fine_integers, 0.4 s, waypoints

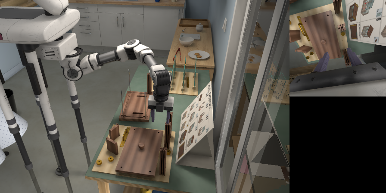R 764 -245 247, 0 0 -100, 100 0 0, 58. Base. Camera 862 -1143 965, -16 82 -55, 98 18 -1
76376,-24544,24652,22232,22194,30,5765,0,0,0

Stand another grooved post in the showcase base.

78773,-33843,23874,21490,22873,111,5765,13,-36,2
